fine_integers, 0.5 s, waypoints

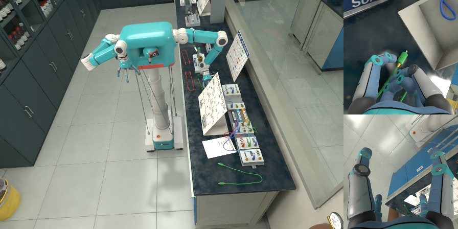R 401 -120 1290, 0 0 -100, 0 100 0, 126, tips 0 -73 123, 72 0 123, 0 72 123, -72 0 123. L 149 491 868, 70 12 -71, 69 13 71, 0, tips 0 -18 96, 20 0 123, 0 17 68, -20 0 124. Base. Camera 1650 225 2226, -67 -4 -74, 3 100 -8
40062,-12008,128985,2,-31400,0,12610,0,-7259,12320,7238,0,12328,0,7240,12327,-7239,0,12327,14925,49146,86827,16077,19353,7907,0,0,-1765,9592,1980,0,12340,0,1666,6780,-2007,0,12350,0,0,0

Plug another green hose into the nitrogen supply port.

40079,-12011,128977,2,-31402,0,12610,0,-7253,12323,7235,0,12329,0,7235,12329,-7235,0,12329,14938,49224,86252,16068,19380,7912,0,0,-2332,8517,2070,0,12323,0,1753,7880,-2007,0,12247,5,1,0
